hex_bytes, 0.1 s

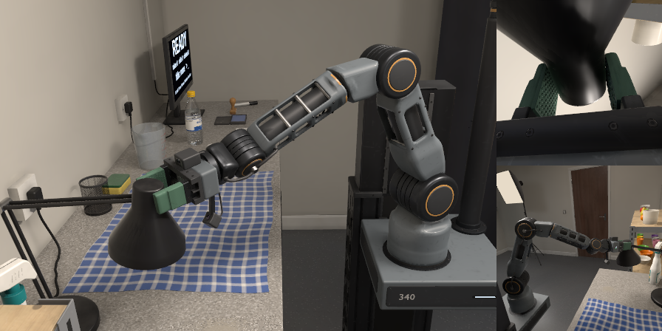R -176 347 722, -80 13 -59, 60 9 -79, 53. Camera 652, -2 39 92, 100 4 0

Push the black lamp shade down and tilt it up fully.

8398038028047E37F0887
